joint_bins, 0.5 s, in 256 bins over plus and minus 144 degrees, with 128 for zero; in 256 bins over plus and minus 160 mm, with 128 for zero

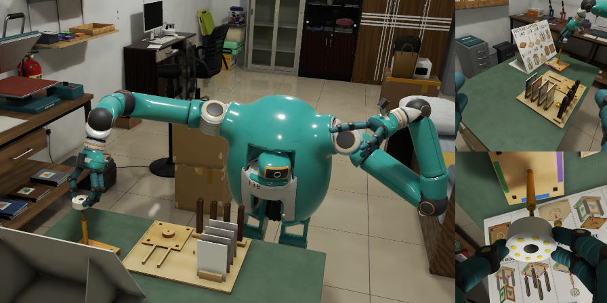R joints 76 92 -48 96 -95 78 128, 552 -458 218, 40 -9 -91, 22 97 0, 40, tips 0 -30 145, 12 27 146, -12 28 146. L joints 35 60 63 142 -60 89 -71, 279 247 414, 59 -75 -29, -78 -62 2, 126, tips 0 75 145, 12 -74 147, -12 -74 147. Torso joints 451. Base. Camera 1492 263 873, -88 -27 -40, -31 95 4

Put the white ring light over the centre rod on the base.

125 127 127 129 127 125 129 52 128 128 128 128 128 128 128 128 128 128 128 128 128 128 128 128 255 128 128 128 128 128 128 128 128 128 128 128 128 128
